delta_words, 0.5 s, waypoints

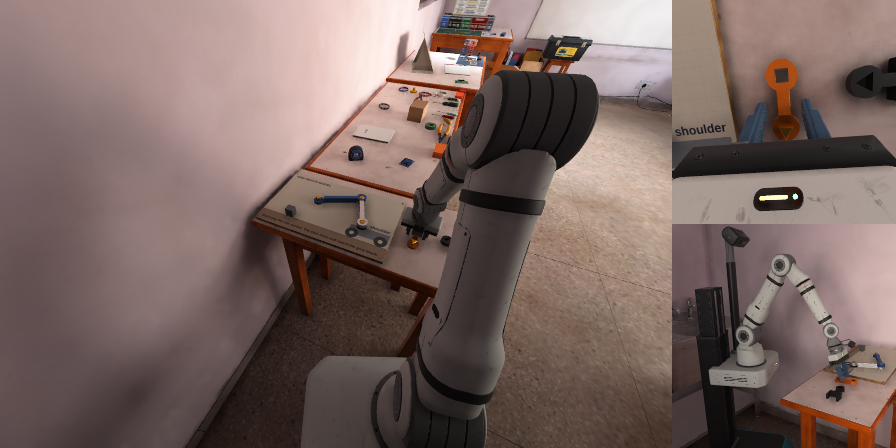R 275 625 543, 14 94 30, 90 1 -44, 43. Base. Camera 657, 0 73 69, 100 0 0

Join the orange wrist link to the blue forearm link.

R right 2 down 14 away 4 tipaway 0 close 15 B500500500
